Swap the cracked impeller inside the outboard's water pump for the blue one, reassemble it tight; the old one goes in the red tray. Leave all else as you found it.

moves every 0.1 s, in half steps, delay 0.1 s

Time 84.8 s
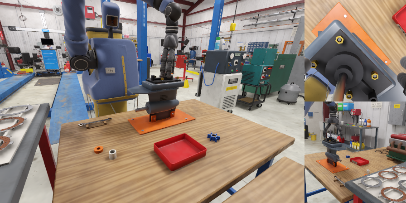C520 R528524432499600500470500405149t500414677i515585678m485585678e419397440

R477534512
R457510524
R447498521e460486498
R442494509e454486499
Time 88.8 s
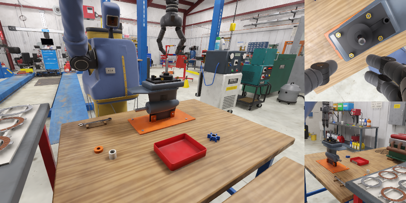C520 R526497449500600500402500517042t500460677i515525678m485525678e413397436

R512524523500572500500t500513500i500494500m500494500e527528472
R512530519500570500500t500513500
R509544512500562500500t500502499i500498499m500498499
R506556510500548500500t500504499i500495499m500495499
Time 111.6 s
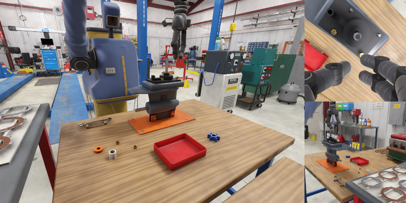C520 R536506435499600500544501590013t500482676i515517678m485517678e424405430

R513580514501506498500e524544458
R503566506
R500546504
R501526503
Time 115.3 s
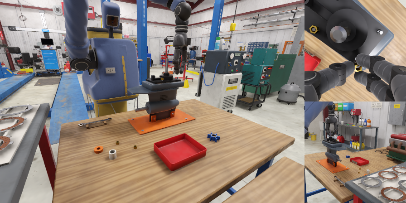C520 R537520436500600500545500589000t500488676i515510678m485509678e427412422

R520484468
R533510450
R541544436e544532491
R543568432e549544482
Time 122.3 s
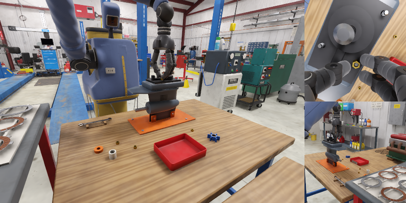C520 R514525425500600500580500439014t500481677i515517678m485517678e407416409

R502510504
hold
R500500504
hold
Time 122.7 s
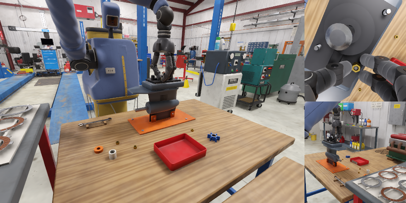C520 R515528425500600500580500439011t500483676i515517678m485517678e407418408

Rt500502501i500496500m500495500
Rt500504501i500495500
R498498503t500504500i500495500m500494500
R498498503t500506500i500495500m500494500e500496504
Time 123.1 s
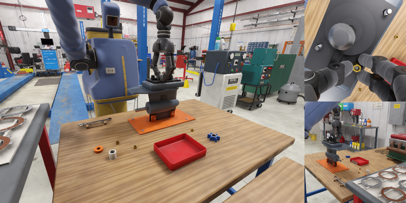C520 R514528425500600500580500439005t500486677i515514678m485513678e407418407

Rt500500499i500495500m500494500e500496504
Rt500501500i500498500m500499500
Rt500504498i500498498m500498498
R501498503t500506498
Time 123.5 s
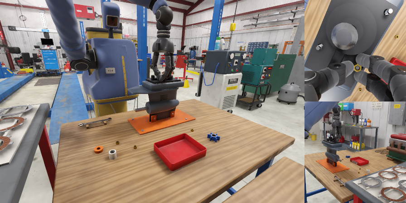C520 R514528425500600500580500439000t500487677i515510678m485509678e407417408

R501494503t500506498i500498499m500497499
R502490504498502499500
R502484504
R502480504i500497499m500497499
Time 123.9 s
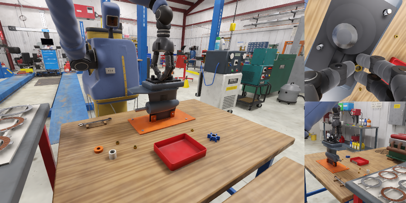C520 R514526425500600500579499439000t500489676i515511678m485509678e407417409

R501470503t500503499
R501466503
R501474503
Rm500498499
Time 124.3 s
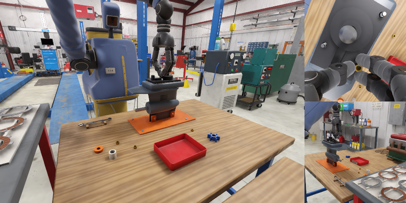C520 R514520425501600500579499439000t500489677i515511678m485509678e405414411

Ri500498499
hold
R501494503
R501476503
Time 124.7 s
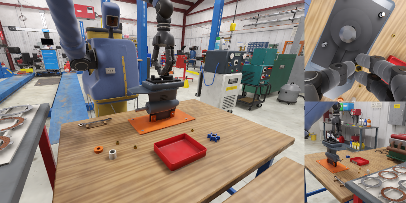C520 R514520425500600500579500439000t500489677i515511678m485510678e405414411

R499456502
R496452491499498502500e491478520
R491464474499496502500e488482514
R481488448500492500500e479496497
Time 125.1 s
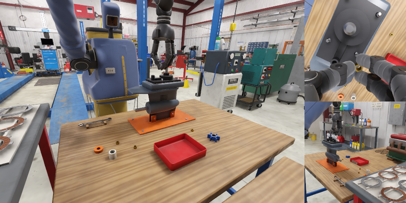C520 R513512423500600499580500440000t500489677i515511678m485510678e403410414

R472514424500488500500e471512479
R465536407500486500500e469522469
R465546404500482500500e471528465
R467554408500480500500e476530466
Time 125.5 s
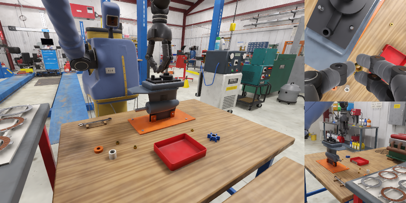C520 R507519404500600500586500448000t500489677i515511678m485510678e397414409

R467558412500478500500i500497499m500497499e479532465
R468564415498478499500e483534465
R468568415498478499500m500496498
R469570416497476501500
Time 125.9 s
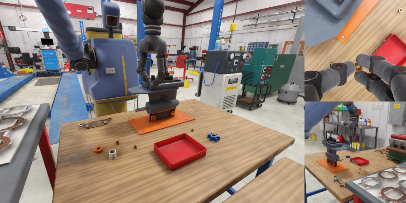C520 R500532386500600501593500463000t500489677i515511678m485509678e392420402

R469574420497476501500
R472578424498478499500e494540467
R472582427498478499500e489558455
R476584433498478499500e489574446
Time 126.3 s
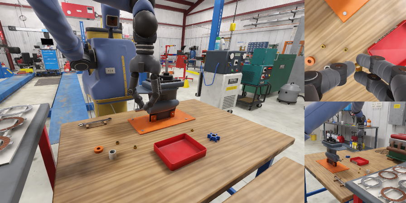C520 R494547370500600501597500477000t500489677i515511678m485509678e391427397

R477592439498480499500e492580445
R481598448498482499500e493588443
R484602459498484499500e497588448
R489600475498488499500e504574461
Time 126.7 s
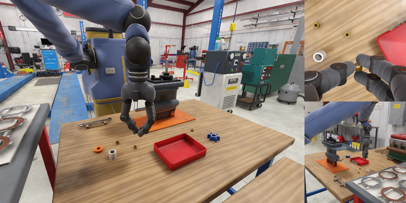C520 R490567358500600501600500491000t500489677i515511678m485509678e389442386

R495592488m500498499
R500574500498496499500e505564471
R501554503e498566471
R499534502e497546480
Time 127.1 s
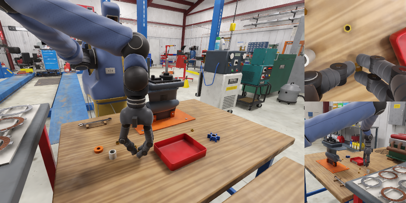C520 R489586355500600500600500496000t500489677i515510678m485509678e389459378

R501520503e501526489
Re503512495
hold
hold
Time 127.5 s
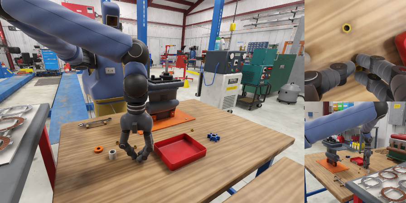C520 R489589355500600500600500496000t500489677i515511678m485509678e389461376

hold
Rt500502499i500498499m500499499
Rt500499500i500499500m500499500
Rt500498500i500502500m500501500
Rt500497500i500503500m500503500
Rt500496500i500504500m500504500
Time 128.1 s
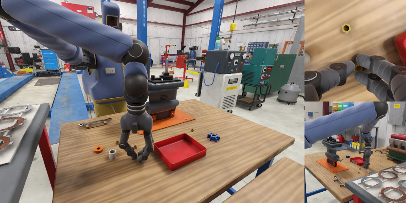C520 R489589355500600500600500496001t500488676i515512678m485510678e389461376

Rt500492500i500507500m500508500
Rt500491500i500508500m500509500
Ri500507500m500508500
Rt500495500i500503500m500503500
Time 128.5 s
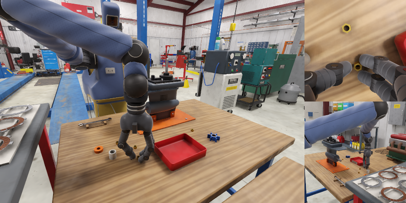C520 R489589355500600500600500496013t500481676i515517678m485517678e389461376

Rm500501500
Rt500502500i500498500m500498500
Rt500505499i500497499
R499492502m500497499
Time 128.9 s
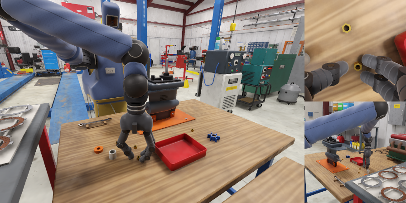C520 R489589355500600500600500496017t500479676i515519678m485519678e389461376

R499484502m500498500
R501468503i500499500
R501450503
R501452503t500498501i500502501m500501500
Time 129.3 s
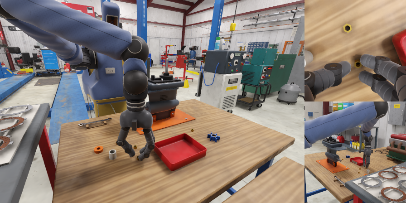C520 R488585355500600500600500496013t500482675i515517677m485517677e388460377

R501472503t500501500i500499500m500499500
Ri500499500
R502498501t500499500i500500501m500500501
Rt500498501i500501501m500502501
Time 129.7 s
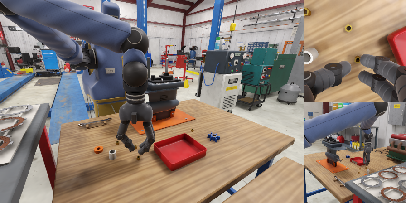C520 R488581355500600500600500496013t500482675i515517677m485517678e387457378

R501484503t500489501i500510500m500511500
R501460503499496502500t500482501i500518500m500519500
R504430509499486502500t500476500i500525500m500524500e503460520
R509406521500474500500t500474500i500527500m500527500e502442529
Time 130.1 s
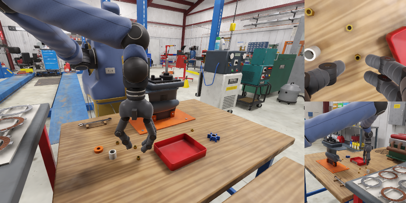C520 R489573355500600500600500500047t500464677i515534678m485534678e387453380

R514394533500464500500e504434534
R518392545500456500500i500511500e509434537
R522396554502450501500e514436540
R526402560502446501500e518436542
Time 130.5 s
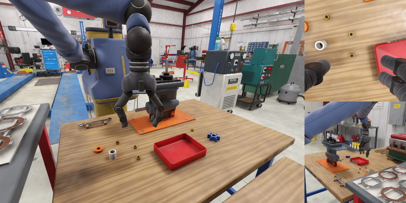C520 R492552364500600499595500530083t500446677i515552678m485552678e388438388

R527406566502442501500
R528410573502440501500
R530412577502438501500
R534416579500434500500e524438555
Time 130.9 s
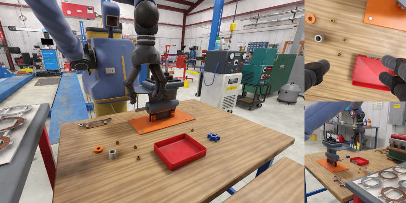C520 R498533378500600500574500567084t500446677i515553678m485553678e391425398

R534420581500434500500
R535422584502434501500
R534424586502434501500
R536428587502434501500e526448560
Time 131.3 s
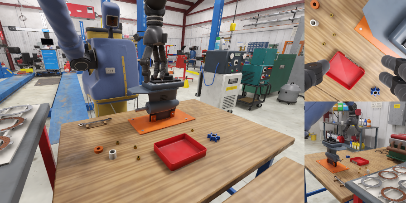C520 R504519393500600499539501592084t500446677i515553678m485553678e394415408

R537432590502436501500e526450563
R537434592502440501500e526454560
R538438595503442499500e527460559
R539442598503446499500
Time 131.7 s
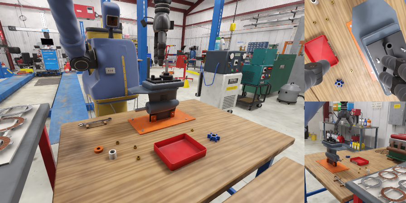C520 R512504414500600500489500599084t500446677i515553678m485553678e401401424

R540452596500452500500
R538460595500458500500
R533478583502466501500
R527498566503476499500
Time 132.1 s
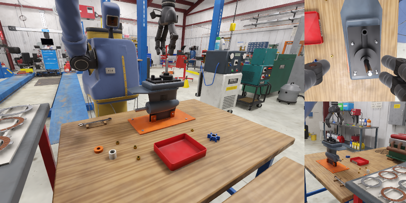C520 R519496431499600499462501592084t500446677i515553678m485553678e406396434

R518528542501486498500
R507556520501492498500e515520474
R501582507
R501598503
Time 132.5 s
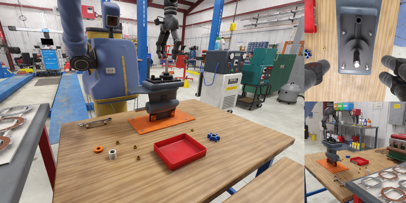C520 R522506438500600500452500588084t500446677i515553678m485553678e411399432

R501598503500500500500
R498584503e523538460
R500562504e516528472
R500542504e510520478
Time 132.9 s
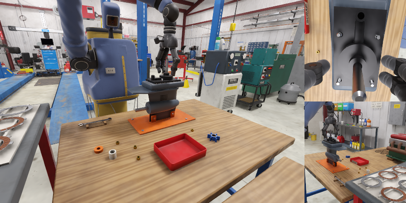C520 R522525438499600500452500588084t500446677i515553678m485553678e415406424

R501522503
R499508502
hold
hold
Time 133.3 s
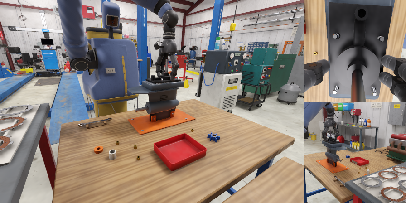C520 R522528438500600500453500588084t500446677i515553678m485553678e416408422

hold
Rt500505500i500495500m500495500
hold
Rt500505500i500495500m500495500
Rt500505500i500495500m500501500
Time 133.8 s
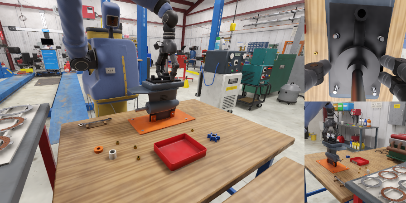C520 R522528438500600500453500588078t500449677i515550678m485550678e416408422

Rt500505500i500501500
Rt500505500i500502500
Rt500505500
Rt500503500i500497500m500497500
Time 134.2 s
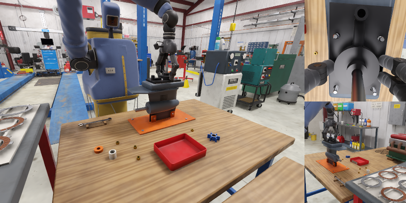C520 R522528438500600500453500588072t500456677i515549678m485551678e416408422

Rt500510498i500490499m500491499
Rt500517496i500484498m500485498
R501490503t500519496i500484498m500486499
R501472503t500521495i500482497m500485498
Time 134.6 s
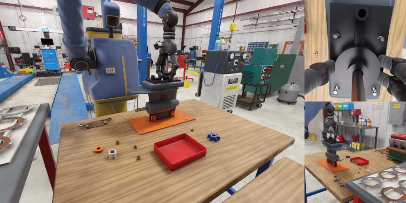C520 R522527438500600500453500588065t500458676i515545678m485545677e416408422

R500444504i500482497
R500416504
R502396504e479460545
R502388504e480454555
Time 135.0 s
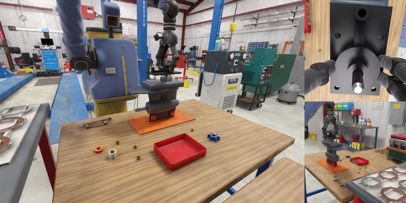C520 R522512438500600500452500588064t500458676i515545678m485545678e411402428

R501394503e483460555
R501410498e488468546
R497434480e490478534
R491458456e488486516
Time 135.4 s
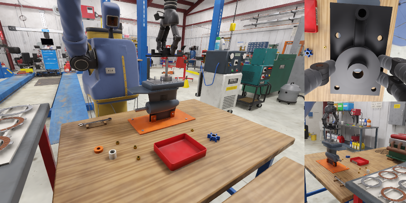C520 R522495438500600500452500588064t500458676i515545678m485545678e408395436

R483484428e487498499
R476506408e488508481
R476522397500500500500e489516471
R476532397e490520465
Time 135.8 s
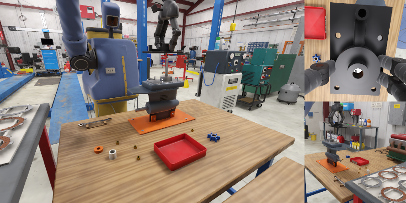C520 R518493421500600500452500588064t500458676i515545678m485545678e405394437

R477540399e494522462
R476544401e497524461
R476548404
R476550404
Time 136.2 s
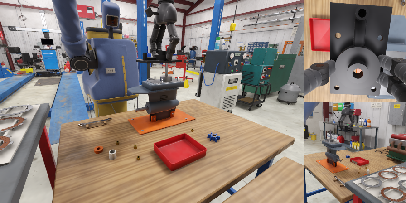C520 R512504397500600501452499588064t500458676i515545678m485545678e403400427

R478554405e499544442
R477558407e497554432
R478562409e499556433
R479562412e498564430
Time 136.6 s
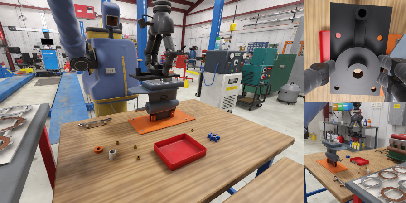C520 R507516376500600501452499588064t500458676i515545678m485545678e402410414

R479564415e501564434
R479568415e504558445
R480572417e506556453
R483574421e503572442
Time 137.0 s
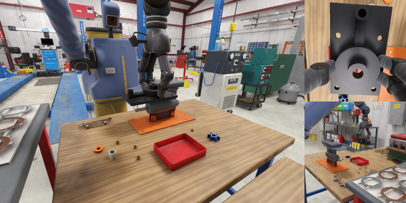C520 R503529360500600501452499588064t500458676i515545678m485545678e401419405

R482578423
R482582426
R485586434e505574450
R486590439e502586444
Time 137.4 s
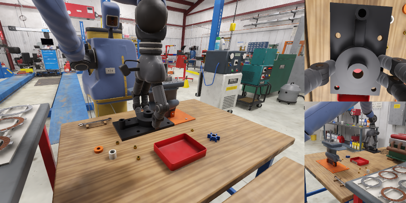C520 R499549342500600501452499588064t500458676i515545678m485545678e402436392

R486598448
R490602457
R495600472e501588457
R498596487e499590458
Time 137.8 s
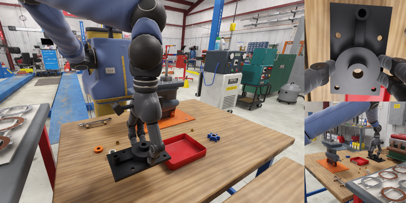C520 R496570332499600500453499588064t500458676i515545678m485545678e403453382

R498582496e501568470
R499562502e507544483
R502540504
R502524504
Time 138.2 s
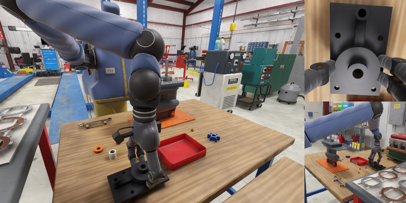C520 R496584331499600500453500588064t500458676i515545678m485545678e402461378

R501508503
R499500502
hold
hold
R501500503
